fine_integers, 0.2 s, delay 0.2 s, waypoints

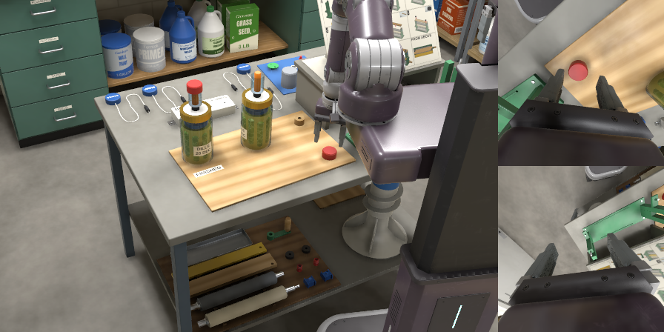R 403 -293 1142, 0 0 -100, 0 100 0, 94. L 406 149 833, -1 0 -100, 42 91 0, 62. Base. Camera -970 608 1879, 77 -12 -63, -15 -99 2
40334,-29314,114229,6,-31397,4,9400,40559,14889,83287,-6695,-30610,-39,6155,0,0,0

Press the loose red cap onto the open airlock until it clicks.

40310,-29275,114237,5,-31404,5,9400,40274,14324,81687,-6931,-30636,-43,6155,-33,25,1
